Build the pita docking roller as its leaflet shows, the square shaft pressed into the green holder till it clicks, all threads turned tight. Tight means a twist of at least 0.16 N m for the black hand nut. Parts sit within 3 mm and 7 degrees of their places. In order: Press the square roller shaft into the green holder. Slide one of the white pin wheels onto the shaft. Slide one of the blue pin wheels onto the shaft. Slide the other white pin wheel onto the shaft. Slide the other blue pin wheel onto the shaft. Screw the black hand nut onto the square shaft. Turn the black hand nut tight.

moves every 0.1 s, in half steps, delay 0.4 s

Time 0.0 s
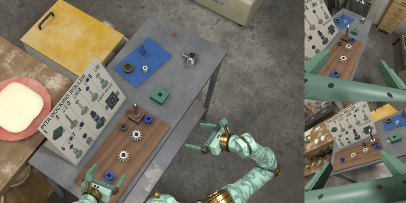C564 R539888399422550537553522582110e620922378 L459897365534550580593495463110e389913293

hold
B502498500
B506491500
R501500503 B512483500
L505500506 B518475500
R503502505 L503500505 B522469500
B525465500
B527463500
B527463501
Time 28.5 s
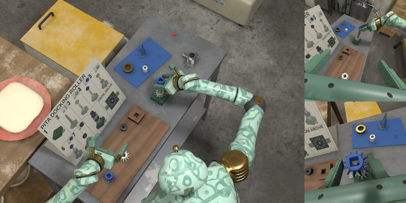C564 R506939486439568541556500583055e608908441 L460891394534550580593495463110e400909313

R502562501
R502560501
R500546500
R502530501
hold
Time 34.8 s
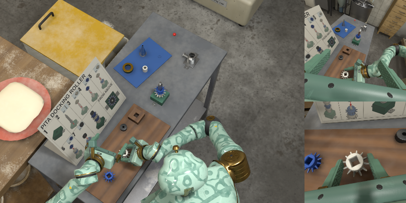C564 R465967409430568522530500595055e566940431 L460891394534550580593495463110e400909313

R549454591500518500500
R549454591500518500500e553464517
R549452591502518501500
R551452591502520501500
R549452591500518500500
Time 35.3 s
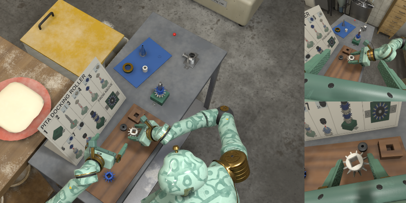C564 R478952434435568534546500589055e581928440 L460891394534550580593495463110e400909313

R551452591500518500500
R551454591500518500500
R550460589500518500500
R548468586501518498500
R544480581502516501500
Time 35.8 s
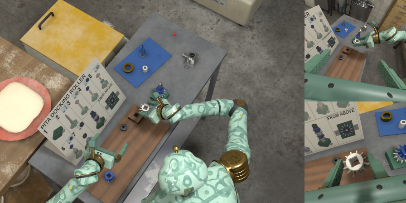C564 R492940458441568544560500580055e594918443 L460891394534550580593495463110e400909313

R539494571502514501500
R534502559502512501500
R527504546500510500500
R516502524
R505500506
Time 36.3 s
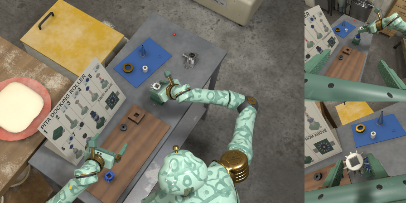C564 R504933480449568553572500570055e602912442 L460891394534550580593495463110e400909313

hold
hold
hold
R496514501
R491530501
R494534500
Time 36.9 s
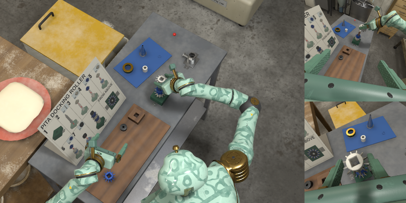C564 R508934487451568555575500567055e604912442 L460891394534550580593495463110e400909313

R498530499
R501528498
R501530498
R500542500
R500550500
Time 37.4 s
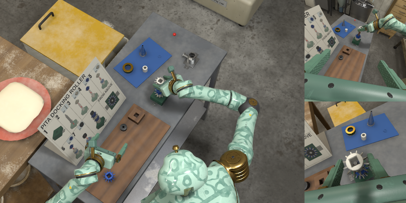C564 R507940487451568555575500567055e603914441 L460891394534550580593495463110e400909313

R500544500
R500528500
R501514498
hold
hold
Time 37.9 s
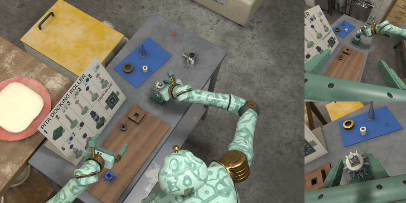C564 R506952487451568555575500567055e604919440 L460891394534550580593495463110e400909313

R500500500500500500500
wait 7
R500500500500500500523
hold
hold
hold
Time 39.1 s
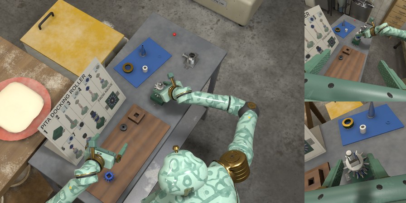C564 R506953487451567555575500567055e604920439 L460891394534550580593495463110e400909313

hold
R509496490
R522496476
R524496449500494500500
R512494420500488500500
R488498404500482500500
